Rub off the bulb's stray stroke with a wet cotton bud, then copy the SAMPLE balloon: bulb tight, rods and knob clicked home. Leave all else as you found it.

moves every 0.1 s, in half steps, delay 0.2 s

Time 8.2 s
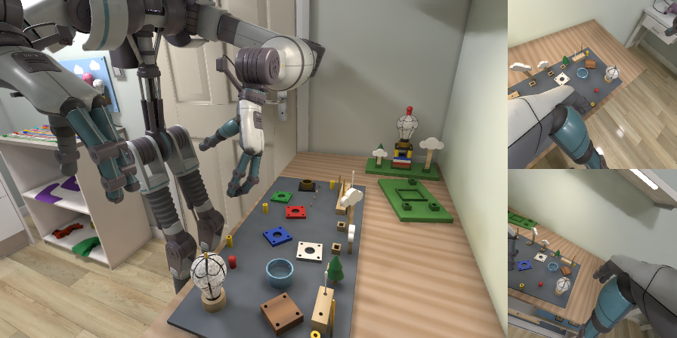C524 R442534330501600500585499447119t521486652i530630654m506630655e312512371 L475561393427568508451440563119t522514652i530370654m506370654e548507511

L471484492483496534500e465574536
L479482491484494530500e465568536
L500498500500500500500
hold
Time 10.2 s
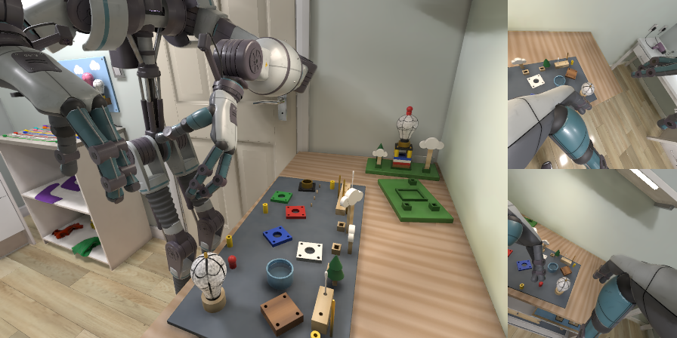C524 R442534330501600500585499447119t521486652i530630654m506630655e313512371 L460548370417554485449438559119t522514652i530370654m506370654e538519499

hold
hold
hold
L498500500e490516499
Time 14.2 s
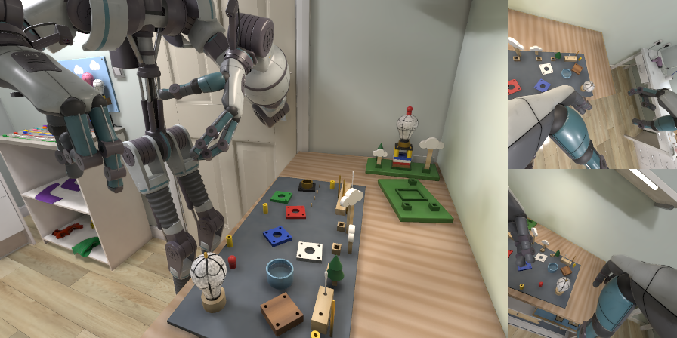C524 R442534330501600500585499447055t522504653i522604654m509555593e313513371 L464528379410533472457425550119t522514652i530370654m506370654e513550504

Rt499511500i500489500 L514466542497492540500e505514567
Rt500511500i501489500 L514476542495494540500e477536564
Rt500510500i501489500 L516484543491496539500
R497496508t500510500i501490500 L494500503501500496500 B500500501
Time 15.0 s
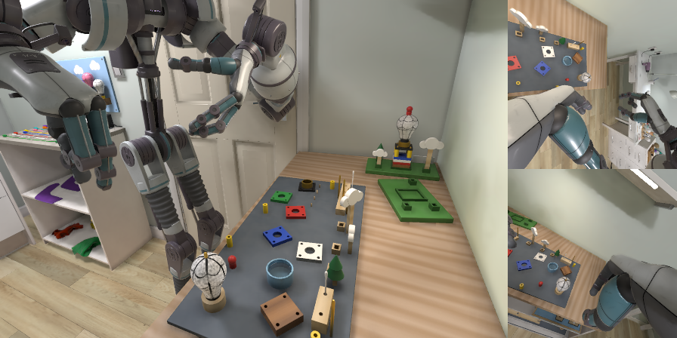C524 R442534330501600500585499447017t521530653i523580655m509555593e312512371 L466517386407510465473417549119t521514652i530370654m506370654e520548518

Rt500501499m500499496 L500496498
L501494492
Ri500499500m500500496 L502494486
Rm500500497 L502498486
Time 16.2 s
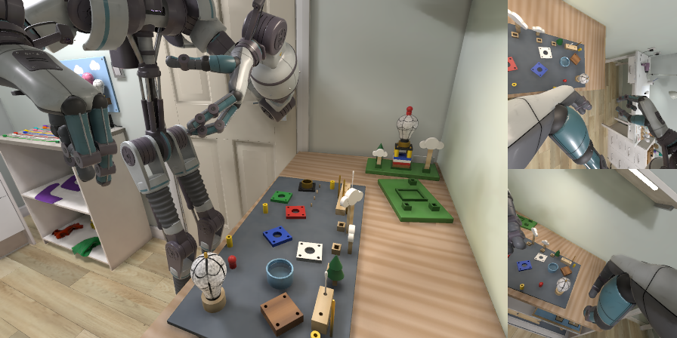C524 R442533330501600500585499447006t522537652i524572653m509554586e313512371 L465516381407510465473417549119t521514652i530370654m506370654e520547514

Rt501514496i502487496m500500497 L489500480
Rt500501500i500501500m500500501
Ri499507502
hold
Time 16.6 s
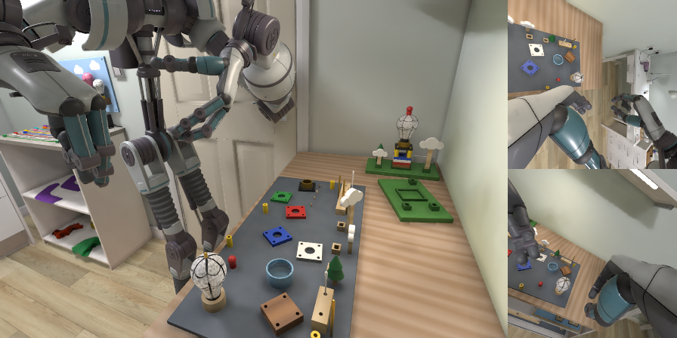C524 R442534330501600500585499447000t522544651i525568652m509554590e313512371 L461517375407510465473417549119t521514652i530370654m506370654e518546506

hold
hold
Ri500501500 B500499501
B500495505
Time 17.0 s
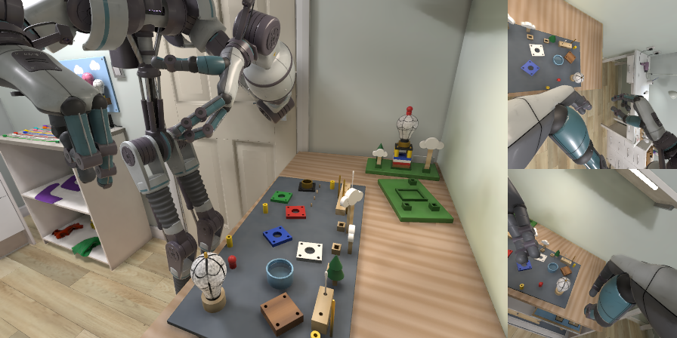C524 R442533330501600500585499447007t521538653i524578655m509554593e313512371 L461517375407510465473417549119t521514652i530370654m506370654e518546506

B500489510
B499483516
B499477520
B499472525
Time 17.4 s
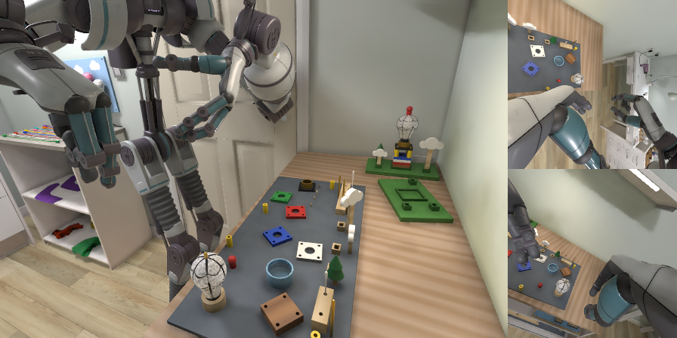C524 R444533329501600499586499448008t521538653i524578655m509554593e313512368 L462516374408510463472417548119t521514652i530370654m506370654e517546506

B500468528
B500466531
B500464533
B499463534
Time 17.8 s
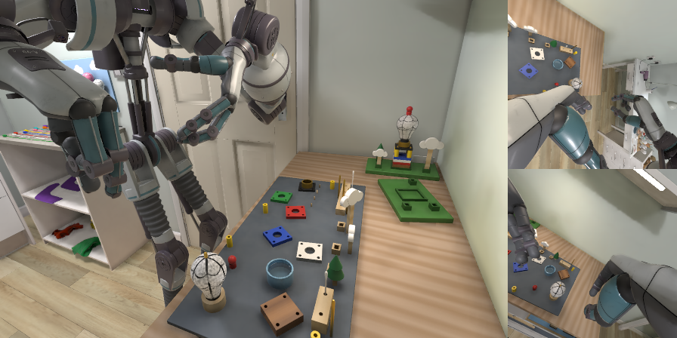C524 R449533321501600500589499455008t521538653i524578655m509554593e316512353 L464516368411510456468417546119t521514652i530370654m506370654e510546504

B499462534
B499463533
B500465531
B500469528
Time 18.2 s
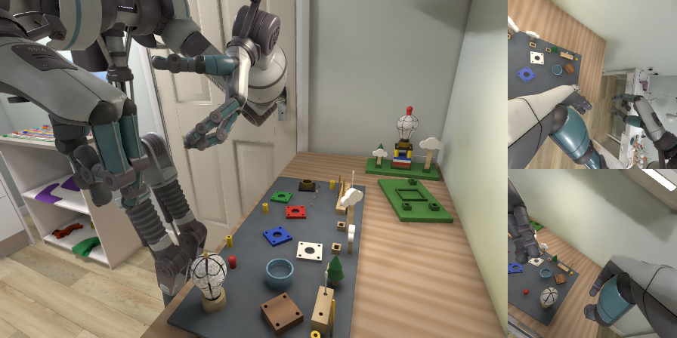C524 R458533312501600500593499464008t521538653i524578655m509554593e323512331 L469517360415510448464417543119t521514652i530370654m506370654e501546501

B500472525
B499477522
B499482517
B500488511
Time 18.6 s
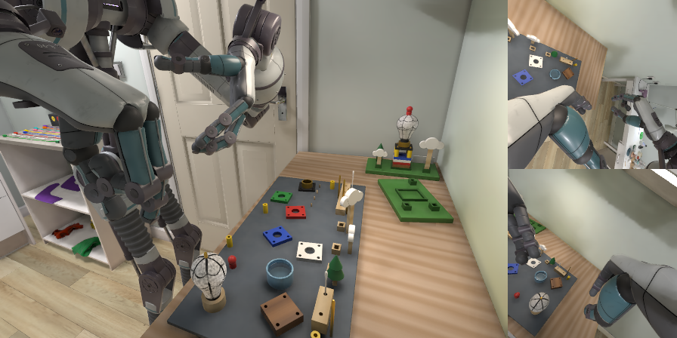C524 R467534306501600500596499471008t521538653i524578655m509554593e330512313 L473517354420510441461417539119t521514652i530370654m506370654e493546496

B500493505
hold
hold
hold
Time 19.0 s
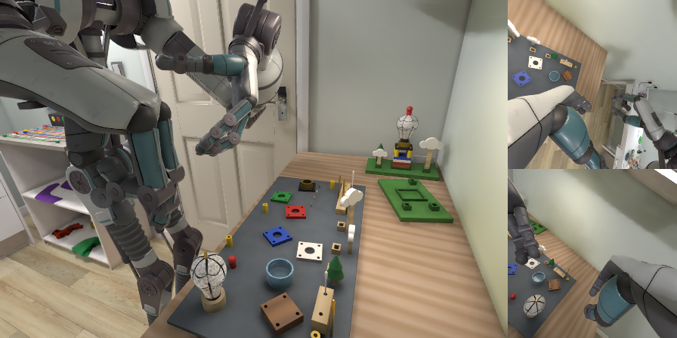C524 R469534303501600500597499474008t521538653i524578655m509554593e334512305 L474517352422510439459417538119t521514652i530370654m506370654e490546495

hold
hold
R504502501 L498504498
R519512509 L482516502493500505500
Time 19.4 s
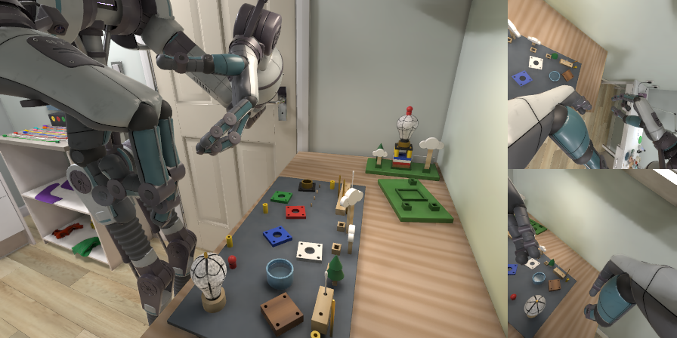C524 R469533304501600500597499474008t521538653i524578655m509554593e333512305 L474517352422510439460417538119t521514652i530370654m506370654e490546495

R540524518 L465530505485502510500
R559538526500498498500 L454544514477500517500
R572542532 L455546520473496519500
R572542534499498496500 L468544528475492519500e423558564
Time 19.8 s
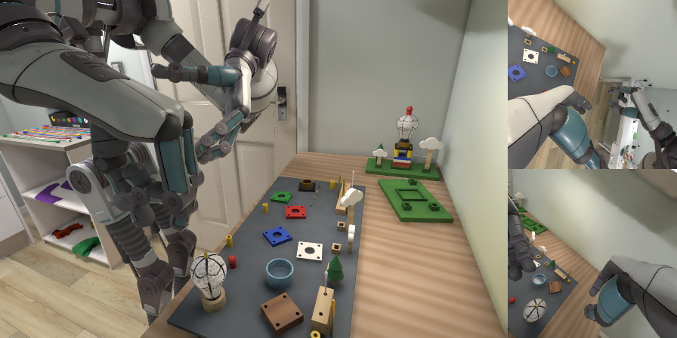C524 R475537306501600500597499474008t521538653i524578655m509554593e336510303 L470521353421502439464418544119t521514652i530370654m506370654e485551497

R566538531499498496500e557462465 L484536532477490517500e435542566
R561536528e556472473 L493530535479490517500
R559536526500498498500e557522494 L501534540481488518500
R561538526501498496500e560570516 L506536545484486516500
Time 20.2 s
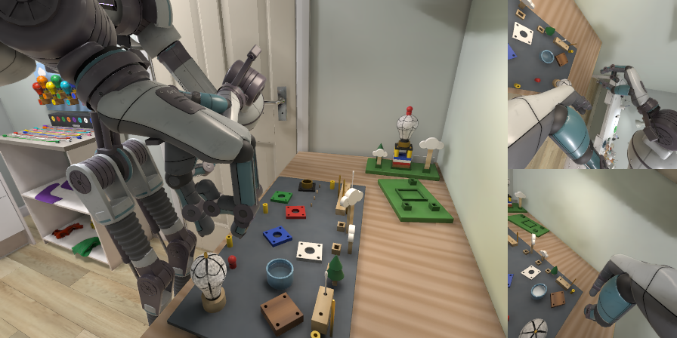C524 R489545312502600499597498476008t521538653i524578655m509554593e348503295 L464528358425482436471423556119t521514652i530370654m506370654e469563508

R564540531e563584525 L511540552484484516500
R574542534499498496500e573584530 L517542567481480518500
R583550540499496496500e582586537 L523554584481476520500
R587550542 L526556594481474518500
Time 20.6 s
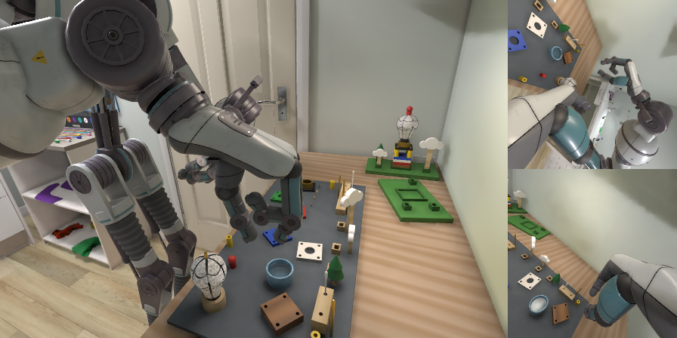C524 R502553318504600500597496477008t521538653i524578655m509554593e361513296 L466535368435466432473427563119t521514652i530370654m506370654e454570521

R584550538499498496500 L525554596484474516500
R566554531 L521554598486474514500
R546554520498498498500 L519552599488474513500
R521546509 L515550601490474511500
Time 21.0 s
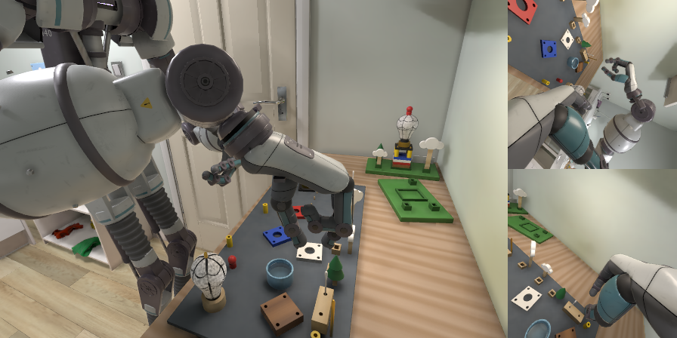C524 R520564326505600499598495479008t521538653i524578655m509554593e379529304 L472545387453451427469431566119t521514652i530370654m506370654e431573539

R506534501 L512546603490474511500
R498520500 L510544604493474509500
L508540604493474509500
L506538606493474507500
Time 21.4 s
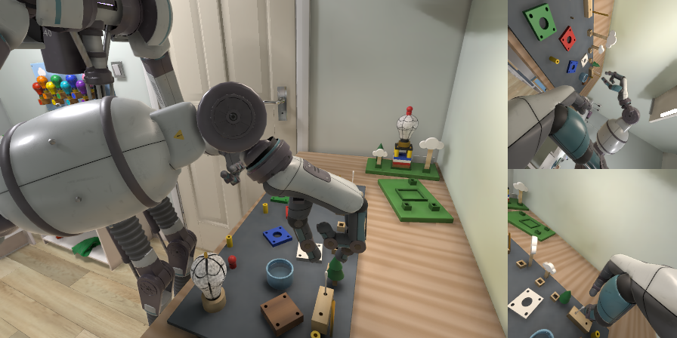C524 R524573328506600499598494480008t521538653i524578655m509554593e384536309 L475555409471443423462433564119t521514652i530370654m506370654e408571553

L504534605493476505500
L500530607495476503500
L497526609495476503500
L495524610495474503500
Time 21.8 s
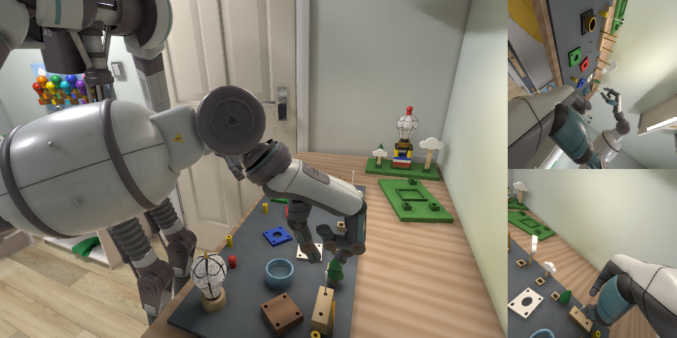C524 R524573328506600499598493479008t521538653i524578655m509554593e383536309 L477562431488440421453433558119t521514652i530370654m506370654e385565561

L494520606496476501500
L493516598496478501500
L493512584496482501500
L495508564496486501500
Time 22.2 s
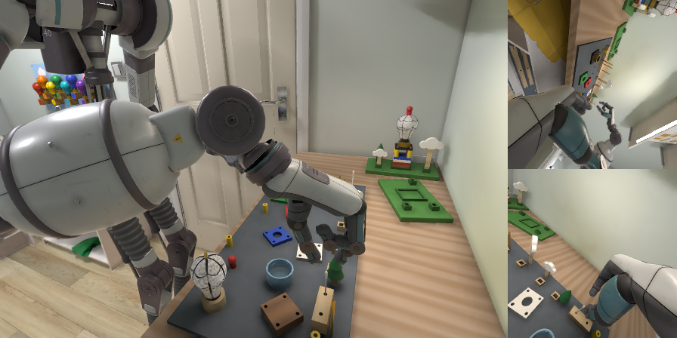C524 R524573328506600499598493479008t521538653i524578655m509554593e383536309 L477567453502439421445433550119t521514652i530370654m506370654e364557563

L496506542498490500500
L500502518
hold
hold
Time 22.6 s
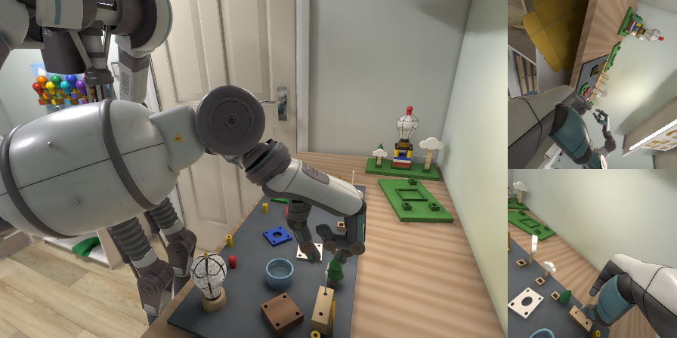C524 R524573327506600499598493479008t521538653i524578655m509554593e383536309 L476569466510438422441433545119t521514652i530370654m506370654e352552561

hold
R502516500
R502532500
R500540502
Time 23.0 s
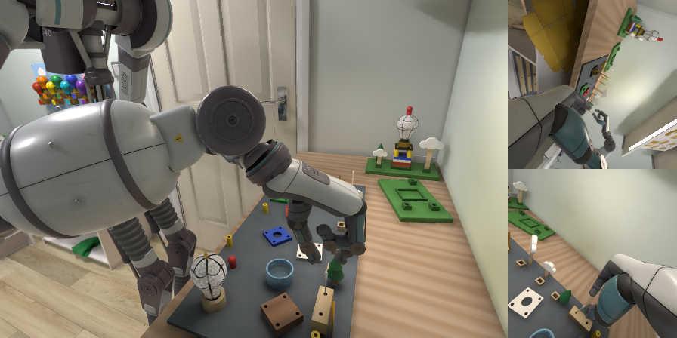C524 R524573327506600499598493479008t521538653i524578655m509554593e383536309 L476569466510438422441433545119t521514652i530370654m506370654e352552560

R500534500
R502528500
R502524500
hold
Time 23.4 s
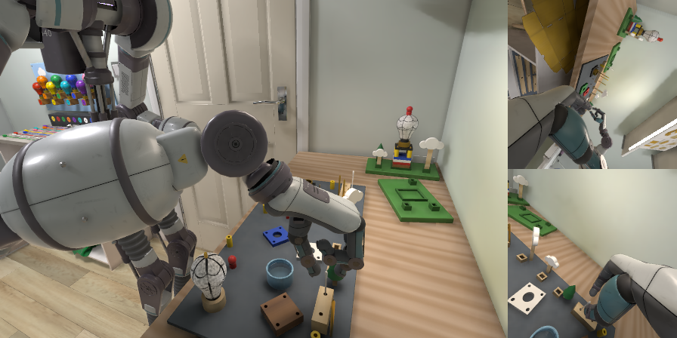C524 R524581328506600499598494479008t521538653i524578655m509554593e383538311 L476569466510438422441434545119t521514652i530370654m506370654e352553560

R500504500
hold
hold
Rt500501500i500498500
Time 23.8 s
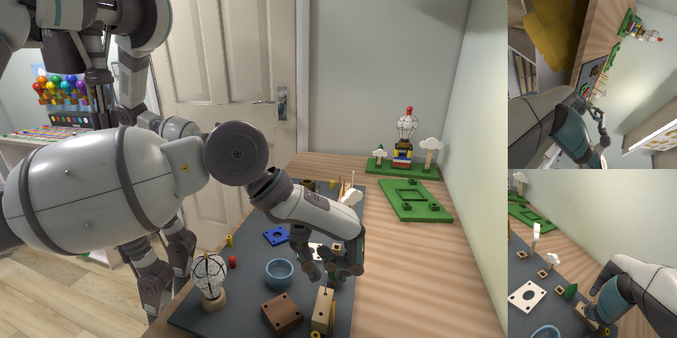C524 R525583328506600499598494479008t521538653i524578655m509554593e382539312 L476568466510438422441434545119t521514652i530370654m506370654e352553560

Rt500504500i500494500
hold
Rt500504500i501494500
Rt500503500i501494500
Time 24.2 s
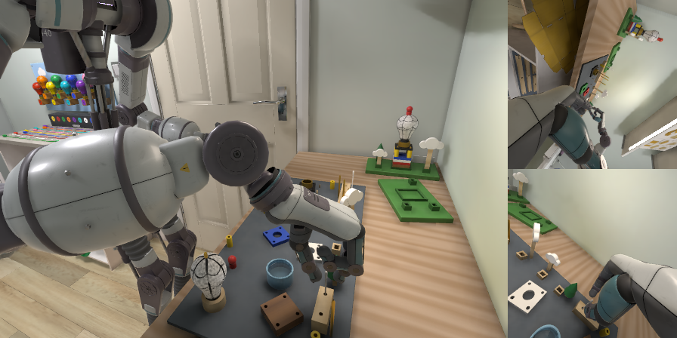C524 R524583328506600499598494479004t521540653i524575655m509554593e382539312 L476569466510438422441434545119t521514652i530370654m506370654e352553560

Rt500503500i501494500
Rt500503500i501494499
Rt500504500
Rt500499500i500499500
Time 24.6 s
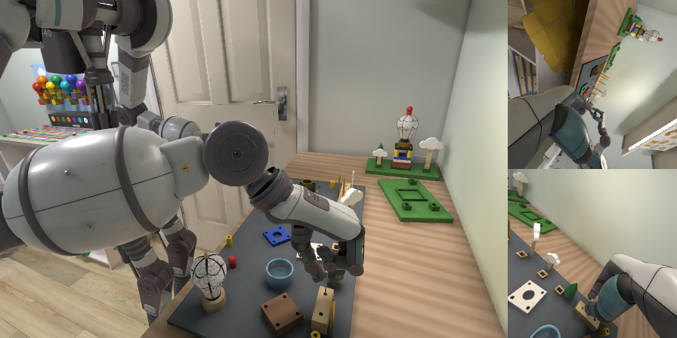C524 R524583328506600499598494479000t522544653i525568655m509554593e382539312 L476569466510438422441434545119t521514652i530370654m506370654e352553560

Rt500503499i500496499m500500498
Rm500499496
Rt501505499i501495499
Rm500500496
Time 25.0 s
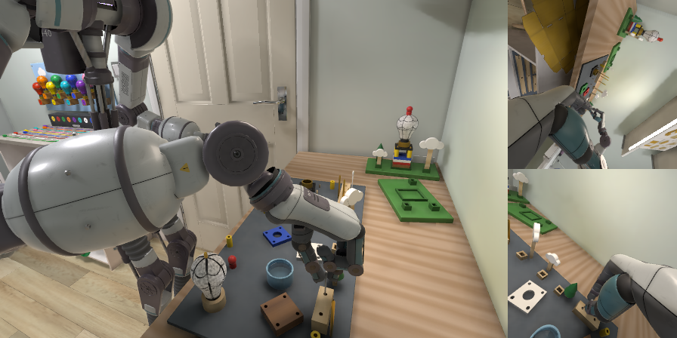C524 R524583328506600499598494479000t521544653i525566655m509554592e382539312 L476569466510438422441434545119t521514652i530370654m506370654e352553560

R500498500m500500496
R500482500t501505499i501495498m500500496
R500466500m500500497
R500454500
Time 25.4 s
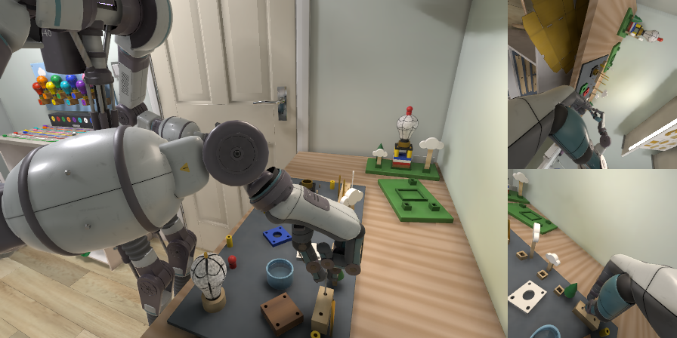C524 R524583328506600499598494479000t521545653i525565655m509554587e382539312 L476569466510438422441434545119t521514652i530370654m506370654e352553560

R500456500m500501498
R500462500
R498472500
R498484500
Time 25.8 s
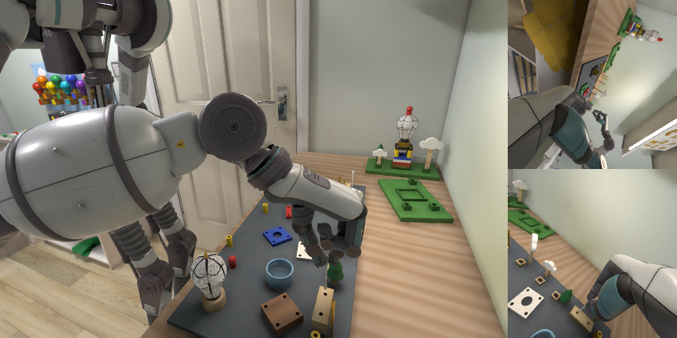C524 R525574328507600499598493479000t521546653i525565655m509554584e383537310 L476568466510438422441434546119t521514652i530370654m506370654e352553560

hold
hold
hold
hold
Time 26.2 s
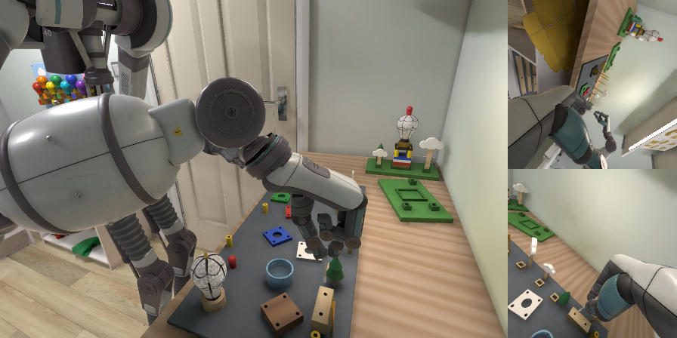C524 R524571328506600499598494479000t521546653i525565655m509555583e384535309 L476569466510438422441434545119t521514652i530370654m506370654e352553560

R484494516500506502500
R463488533499510504500
R440484552499514504500
R429484559499516504500
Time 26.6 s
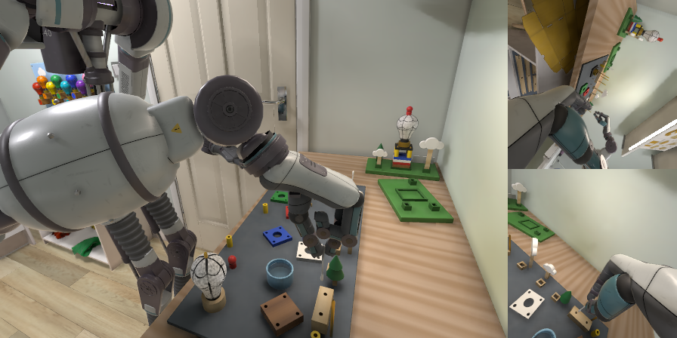C524 R522570330505600499597494477000t521546653i525565655m509555583e383536309 L476569466510438422441433545119t521514652i530370654m506370654e352553560

R436494554499516504500
R452508540499512504500
R475524523
R491532509
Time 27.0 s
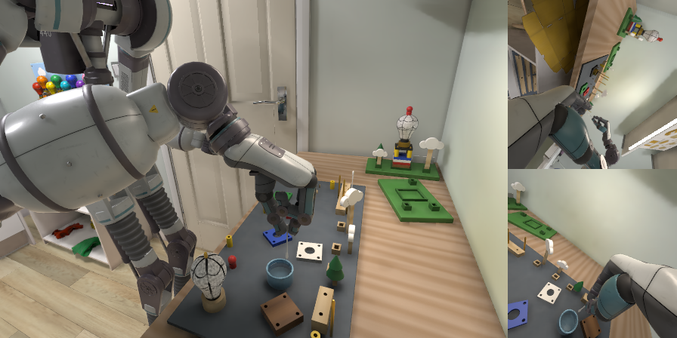C524 R509568341503600498594496467000t521546653i525565655m509555583e376538311 L476568466510438422441434546119t521514652i530370654m506370654e352553560

R500522502502500502500 L500500500
R500508500
hold
hold
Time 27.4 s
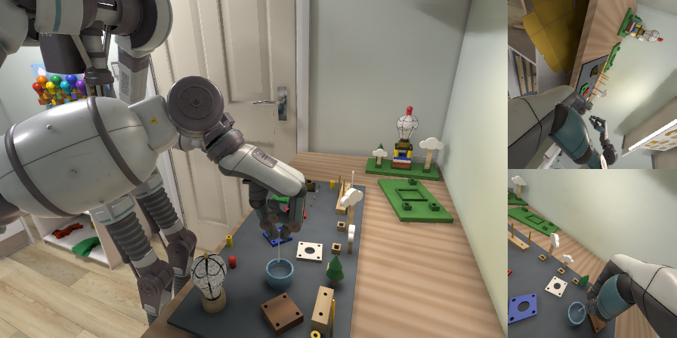C524 R507573343502600498594498465000t521546653i525565655m509555583e374540313 L476569466510438422441433545119t521514652i530370654m506370654e352553560

hold
R500520498
R500538498
R498544498
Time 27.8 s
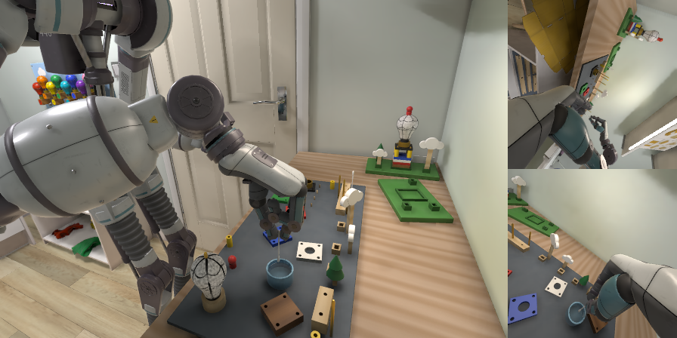C524 R507573343502600498594498465000t521546653i525565655m509555583e374540313 L476569466510438422441434545119t521514652i530370654m506370654e352552560

R500532500
R500518500
hold
hold
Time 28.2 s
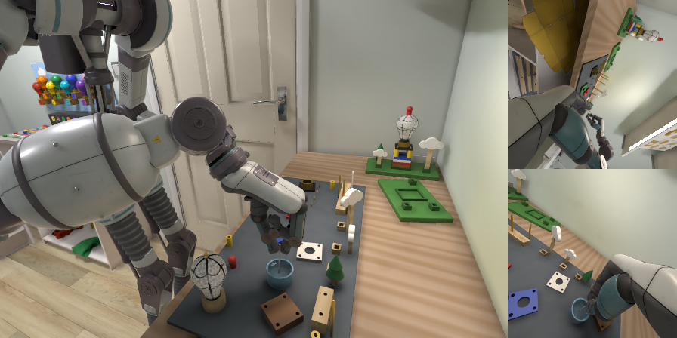C524 R507581342502600499594498465000t521546653i525565655m509555583e372542315 L476568466510438422441434545119t521514652i530370654m506370654e352552560

R500500500
R500496500
R500476500
R500454500e510482483
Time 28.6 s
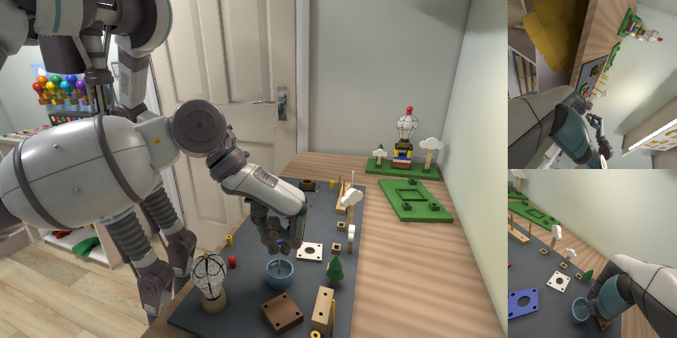C524 R507581342502600498594498465000t521546653i525565655m509555583e372542315 L476569466510438422441434545119t521514652i530370654m506370654e352552560

R494436499498502502500
R486434496497506508500t502505499
R471452492492510517500
R459474488489514525500
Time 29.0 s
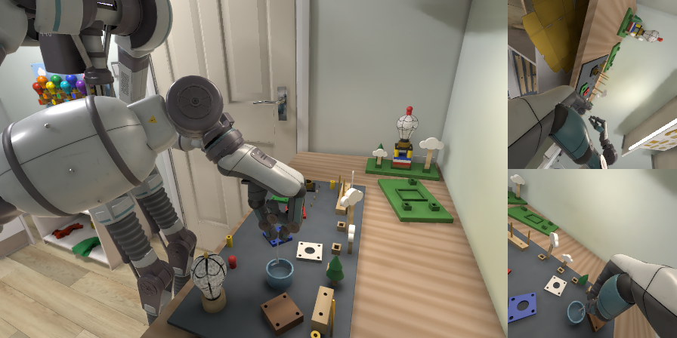C524 R506571342501600497593498464000t521546653i525565655m509555583e374539313 L476568466510438422441434545119t521514652i530370654m506370654e352553560

R455488488486514526500
R459492488489514525500
R469496492491510521500
R478496495494508515500
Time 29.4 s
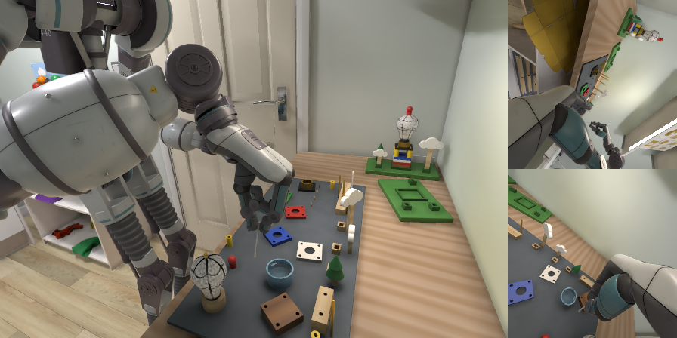C524 R497566340486599491589509456000t522546653i525566655m509555583e379537310 L476569466510438422441434546119t521514652i530370654m506370654e352552560

R488500498
R496500499497502504500
hold
hold
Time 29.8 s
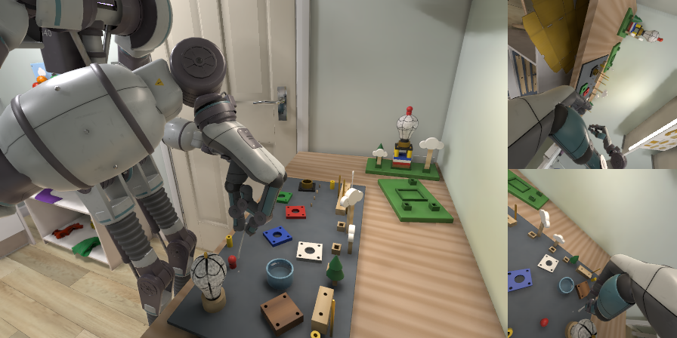C524 R493565339477597488586515451000t522546653i525566655m509555583e382536310 L476569466510438422441434545119t521514652i530370654m506370654e352552560

hold
R486496496498498498500
R475492493496496497500
R473494490
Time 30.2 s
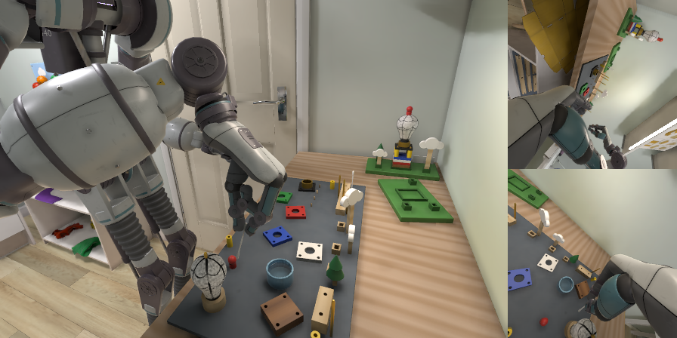C524 R493565339476596488586515451000t522546653i525566655m509555583e382536310 L476569466510438422441434545119t521514652i530370654m506370654e352552560

R479500491
R487500494
R491500495
R493498495
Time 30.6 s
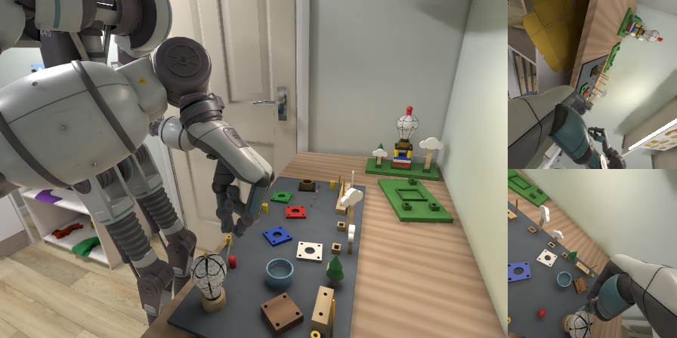C524 R488564337478596486587513452000t522546653i525566655m509555583e376533307 L476569466510438422441434545119t521514652i530370654m506370654e352552560

R490498497
R490498497
R491500495
R497504494
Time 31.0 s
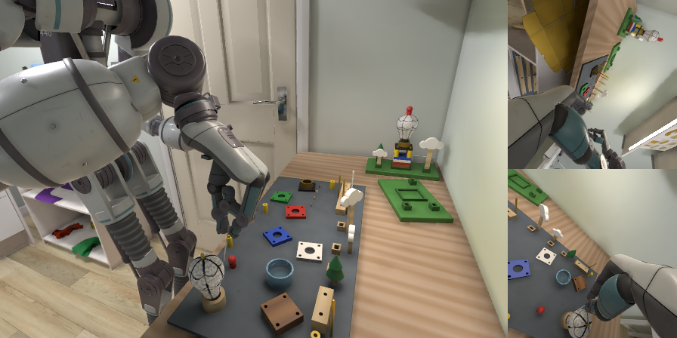C524 R486564336478596486587513452000t522546653i525566655m509555583e374532306 L476569466510438422441434545119t521514652i530370654m506370654e352552560

R501506492
R505508491
R503508490
R500500498
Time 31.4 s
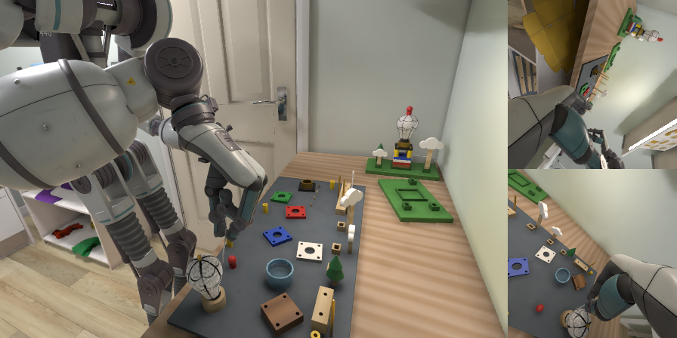C524 R485564335477596486587513452000t522546653i525566655m509555583e373531306 L476569466510438422441434545119t521514652i530370654m506370654e352552560

R495490507
R492484513
R490486513
R489490509
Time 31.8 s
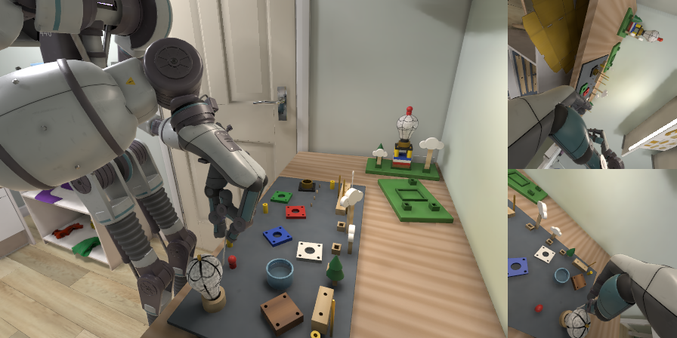C524 R485564335478596486587513452000t522546653i525566655m509555583e372531306 L476568466510438422441434545119t521514652i530370654m506370654e352552560

R491496507
R500504502
R508510497
R514512490
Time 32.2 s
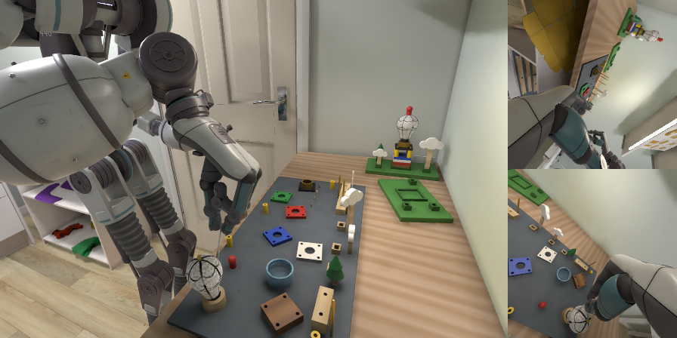C524 R483562337478596486587513452000t522546653i525566655m509555583e372530305 L476569466510438422441434545119t521514652i530370654m506370654e352552560

R512512487
R508512489
R503508492
R498498500
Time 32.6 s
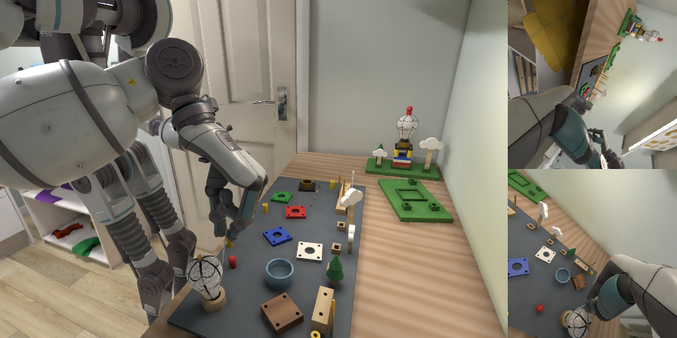C524 R486565335477596486587513452000t522546653i525566655m509555583e373531306 L476569466510438422441434545119t521514652i530370654m506370654e352552560

R495490507
R492486511
R490488513
R488490511
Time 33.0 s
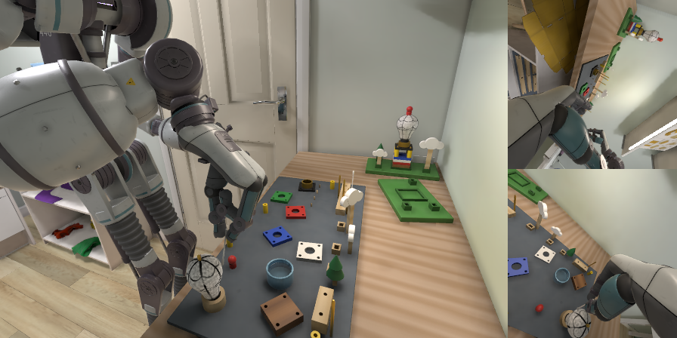C524 R485564335478596486587513452000t522546653i525566655m509555583e372531306 L476568466510438422441434545119t521514652i530370654m506370654e352552560

R491494507
R500500498
R509506491
R512510485
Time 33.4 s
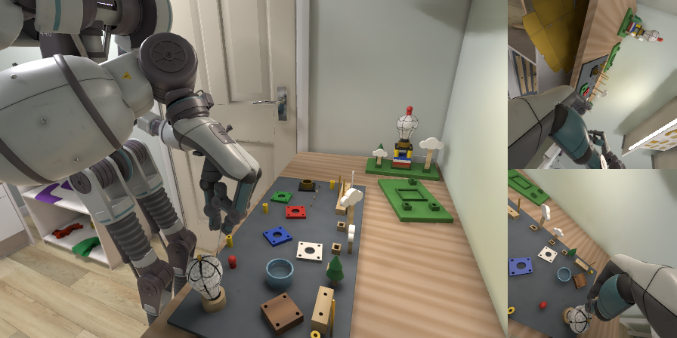C524 R483562337478596486587513452000t522546653i525566655m509555583e372531306 L476569466510438422441434546119t521514652i530370654m506370654e352552560

R512510485
R508510487e499492496
R503508492
R500502502
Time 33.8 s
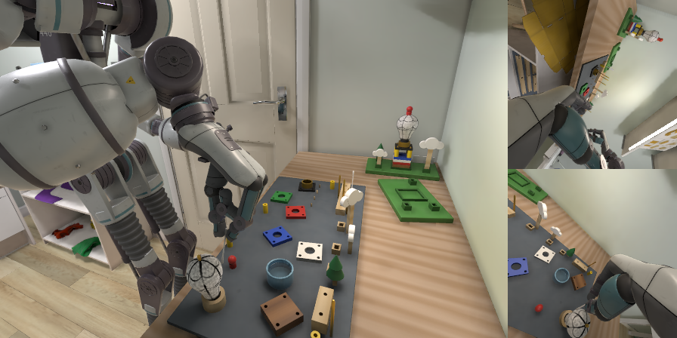C524 R486564334477596486587513452000t522546653i525566655m509555583e372531306 L476569466510438422441434545119t521514652i530370654m506370654e352552560

R494498513
R492490517
R490488515
R488490511
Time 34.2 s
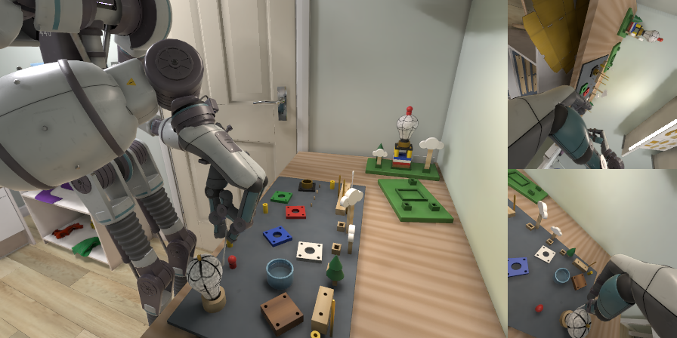C524 R485564335478596486587513452000t522546653i525566655m509555583e372530306 L476569466510438422441433545119t521514652i530370654m506370654e352552560

R491494505
R500500498
R509504491
R512508487
